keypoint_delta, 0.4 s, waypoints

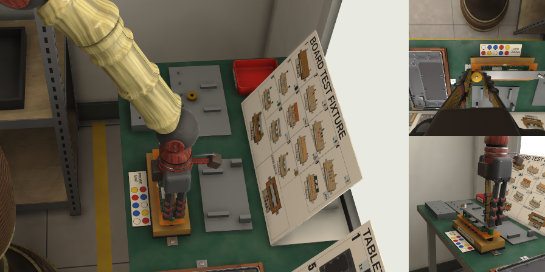R 16 1281 765, 0 100 1, -17 -1 99, 25. Camera 1386, 5 80 60, 100 -7 0

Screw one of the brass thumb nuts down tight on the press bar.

R501499499500500490495501510
